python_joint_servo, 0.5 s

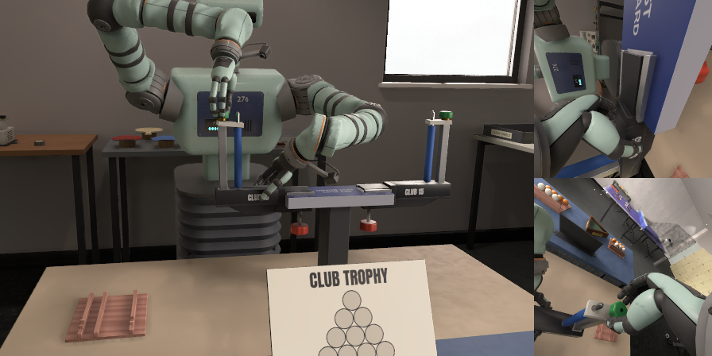R joints 134 49 -95 103 124 -106 136, 501 -63 399, -1 0 -100, 91 -40 0, 33, tips 12 18 105, 18 63 106, 3 63 105. L joints 83 36 -63 66 -85 114 -5, 494 18 221, -1 -67 -75, 100 -1 0, 34, tips 14 -12 105, 18 -59 105, 5 -59 106. Torso joints 219. Base. Camera 1562 -181 498, -96 19 -22, 19 98 2
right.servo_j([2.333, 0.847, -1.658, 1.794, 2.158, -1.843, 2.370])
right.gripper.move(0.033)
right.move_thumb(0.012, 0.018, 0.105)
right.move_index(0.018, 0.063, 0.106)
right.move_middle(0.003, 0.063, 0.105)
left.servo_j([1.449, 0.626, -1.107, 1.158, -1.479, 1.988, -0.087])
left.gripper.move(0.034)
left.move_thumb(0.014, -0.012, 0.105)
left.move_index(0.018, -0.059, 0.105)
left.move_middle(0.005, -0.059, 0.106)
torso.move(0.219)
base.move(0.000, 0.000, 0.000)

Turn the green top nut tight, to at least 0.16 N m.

right.servo_j([1.924, 1.058, -1.201, 1.885, 1.956, -1.492, 1.243])
right.gripper.move(0.029)
right.move_thumb(0.013, 0.020, 0.105)
right.move_index(0.018, 0.059, 0.106)
right.move_middle(0.003, 0.060, 0.105)
left.servo_j([1.451, 0.634, -1.104, 1.166, -1.478, 1.990, -0.084])
left.gripper.move(0.019)
left.move_thumb(0.017, -0.048, 0.094)
left.move_index(0.017, -0.036, 0.096)
left.move_middle(0.005, -0.048, 0.102)
torso.move(0.218)
